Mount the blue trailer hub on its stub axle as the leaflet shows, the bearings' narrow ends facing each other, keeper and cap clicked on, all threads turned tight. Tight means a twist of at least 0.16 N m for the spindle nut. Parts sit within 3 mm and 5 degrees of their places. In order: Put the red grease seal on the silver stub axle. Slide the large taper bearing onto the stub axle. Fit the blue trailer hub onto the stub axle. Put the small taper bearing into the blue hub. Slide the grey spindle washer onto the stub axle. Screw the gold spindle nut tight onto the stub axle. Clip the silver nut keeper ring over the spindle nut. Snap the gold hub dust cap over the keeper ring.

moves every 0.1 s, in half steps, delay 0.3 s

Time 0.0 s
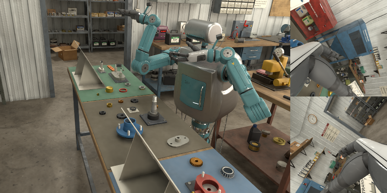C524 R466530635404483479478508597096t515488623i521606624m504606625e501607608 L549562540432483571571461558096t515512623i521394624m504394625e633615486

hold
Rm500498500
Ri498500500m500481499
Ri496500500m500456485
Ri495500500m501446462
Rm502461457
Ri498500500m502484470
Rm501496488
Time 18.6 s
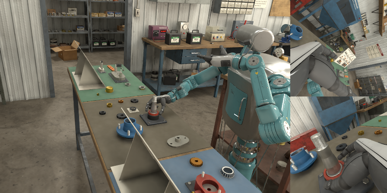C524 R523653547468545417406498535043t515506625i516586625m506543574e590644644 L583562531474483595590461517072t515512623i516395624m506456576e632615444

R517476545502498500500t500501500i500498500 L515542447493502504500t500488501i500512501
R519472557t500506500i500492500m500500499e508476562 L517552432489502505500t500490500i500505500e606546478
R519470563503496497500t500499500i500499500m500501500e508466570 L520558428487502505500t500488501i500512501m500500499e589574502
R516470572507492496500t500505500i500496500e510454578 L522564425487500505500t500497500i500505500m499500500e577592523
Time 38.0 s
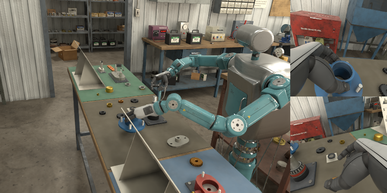C524 R531637592490564424401500513041t515508625i516585625m506544575e602613685 L497637504455564561580500560052t510487624i520421626m503420626e607631477

L574412528500526502500
L572416529502526502500
L563428523502524500500
L549444516500518500500
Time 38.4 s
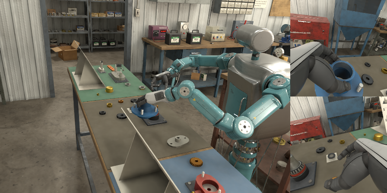C524 R531637592490564424401500513041t515508625i516585625m506544575e602613685 L512621510466565568589500545052t512487624i520421626m503420626e611629470

L527464508500510500500t508462490
hold
L502490498
hold
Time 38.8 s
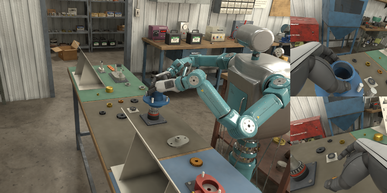C524 R531637592490564424401500513041t515508625i516585625m506544575e602613685 L524609515476565572595500532052t513488624i520421626m503420626e612625466

hold
hold
hold
L504490501
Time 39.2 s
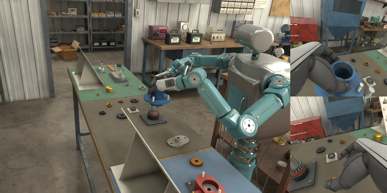C524 R531637592490564424401500513041t515508625i516585625m506544575e602613685 L524608515477565573595500531052t514488625i520421626m503421626e611625466

hold
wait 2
L501492520t509462490
L500490545
L502490561
